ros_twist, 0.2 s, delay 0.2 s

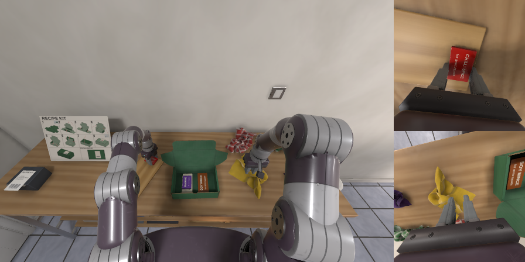R 403 -261 1021, 6 -1 -100, 0 100 -1, 22. L 566 291 874, 0 0 -100, 91 -41 0, 48. Base. Camera 25 0 1655, 72 0 -69, 0 -100 0

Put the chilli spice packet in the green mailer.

right_twist: {linear: {x: 0.002, y: 0.001, z: -0.001}, angular: {x: 0.00, y: 0.00, z: 0.00}}
right_gripper: {position: 0.022}
left_twist: {linear: {x: -0.022, y: 0.011, z: 0.234}, angular: {x: 0.00, y: 0.00, z: 0.17}}
left_gripper: {position: 0.038}
cmd_vel: {linear: {x: 0.000, y: 0.000}, angular: {z: 0.00}}
